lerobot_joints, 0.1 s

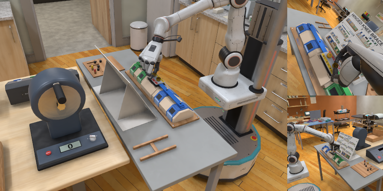R joints 21 1 116 27 57 -95, 556 -55 90, -1 1 -100, 82 58 0, 7, tips 20 46 153, 26 85 156, 9 64 89, -14 60 80, -31 60 72. Torso joints 321. Base. Camera 1108 1013 825, -34 -73 -59, -91 41 2
{"j1.pos": 20.6, "j2.pos": 1.0, "j3.pos": 116.1, "j4.pos": 26.6, "j5.pos": 57.0, "j6.pos": -95.3, "grip.pos": 5, "thumb_x.pos": 20.0, "thumb_y.pos": 45.7, "thumb_z.pos": 153.4, "index_x.pos": 26.1, "index_y.pos": 84.5, "index_z.pos": 156.2, "middle_x.pos": 8.8, "middle_y.pos": 63.9, "middle_z.pos": 89.1, "ring_x.pos": -14.1, "ring_y.pos": 60.1, "ring_z.pos": 79.6, "little_x.pos": -31.1, "little_y.pos": 59.8, "little_z.pos": 72.5, "t1.pos": 320.6, "forward.pos": 0.0, "left.pos": 0.0, "turn_left.pos": 0.0}

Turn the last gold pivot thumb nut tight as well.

{"j1.pos": 19.5, "j2.pos": -2.3, "j3.pos": 120.0, "j4.pos": 27.7, "j5.pos": 48.9, "j6.pos": -83.8, "grip.pos": 0, "thumb_x.pos": 26.5, "thumb_y.pos": 59.0, "thumb_z.pos": 148.4, "index_x.pos": 28.3, "index_y.pos": 71.0, "index_z.pos": 149.0, "middle_x.pos": 8.8, "middle_y.pos": 64.0, "middle_z.pos": 89.0, "ring_x.pos": -14.3, "ring_y.pos": 60.5, "ring_z.pos": 79.2, "little_x.pos": -30.2, "little_y.pos": 59.0, "little_z.pos": 72.5, "t1.pos": 320.5, "forward.pos": 0.1, "left.pos": 0.0, "turn_left.pos": 0.0}
